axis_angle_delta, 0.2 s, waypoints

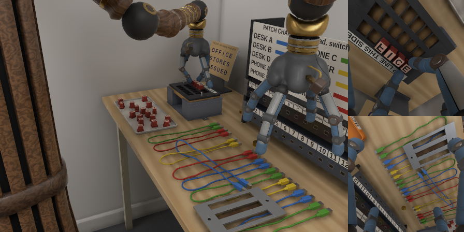R 359 -498 216, 0 0 -100, 0 100 0, 195, tips 0 -110 179, 109 0 179, 0 109 179, -109 0 179. L 708 122 113, -3 0 -100, -94 34 3, 21, tips 0 20 179, 139 0 163, 0 -20 179, -139 0 163. Camera -273 -792 550, 62 66 -42, 73 -69 0

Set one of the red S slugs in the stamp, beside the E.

right position: 0.0 0.0 0.0; rotation: -0.73 -0.68 -0.06 0.1; thumb: 0.0 0.0 0.0; middle: 0.0 0.0 0.0
left position: 0.0 0.0 0.0; gripper: 2.1; thumb: 0.0 0.0 0.0; index: 0.6 0.0 -0.5; middle: 0.0 -0.1 0.0; ring: -0.5 0.0 -0.4
